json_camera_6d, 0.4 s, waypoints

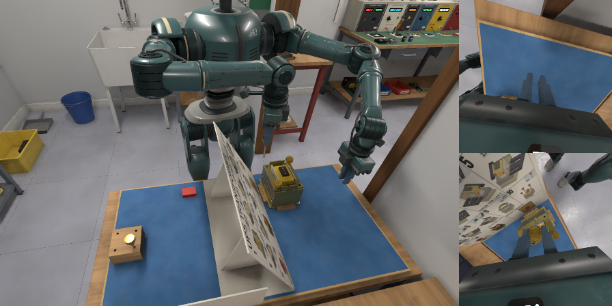R 115 -45 732, -5 75 66, 15 -65 75, 24. L 391 86 814, -4 75 66, 20 66 -73, 13. Base. Camera 693, 4 -75 -66
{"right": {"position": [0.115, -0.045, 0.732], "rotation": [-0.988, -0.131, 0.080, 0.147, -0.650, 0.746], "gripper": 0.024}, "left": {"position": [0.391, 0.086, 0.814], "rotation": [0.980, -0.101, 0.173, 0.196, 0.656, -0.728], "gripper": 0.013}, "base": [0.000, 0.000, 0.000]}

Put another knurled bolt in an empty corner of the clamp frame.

{"right": {"position": [0.134, -0.033, 0.756], "rotation": [-0.998, 0.008, -0.069, -0.056, -0.666, 0.744], "gripper": 0.012}, "left": {"position": [0.391, 0.086, 0.815], "rotation": [0.980, -0.100, 0.173, 0.196, 0.656, -0.729], "gripper": 0.013}, "base": [0.000, 0.000, 0.000]}
